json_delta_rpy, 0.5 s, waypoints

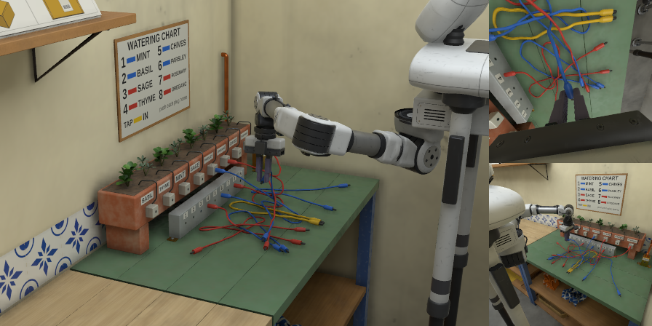R 674 43 172, -2 14 -99, -100 -5 1, 13. Base. Camera -127 1947 928, 39 -86 -33, -91 -41 1

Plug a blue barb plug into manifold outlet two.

{"arm": {"position": {"x": 41.6, "y": -202.8, "z": 44.2}, "rotation": {"roll": -2.6, "pitch": 0.0, "yaw": -16.8}, "grip": 0.00}}
